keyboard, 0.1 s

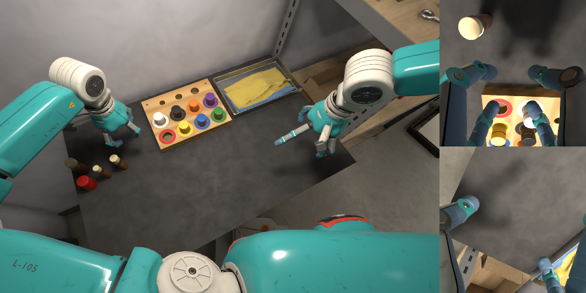R 253 471 242, 0 100 1, -28 -1 96, 92, tips 0 -53 123, 96 0 108, 0 52 123, -96 0 109. L -250 529 275, 1 100 1, -96 1 27, 48, tips 0 31 123, 31 0 123, 0 -31 123, -31 0 123. Base. Camera 642, 3 91 40, 100 -4 0

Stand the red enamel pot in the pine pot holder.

L> a10 s12
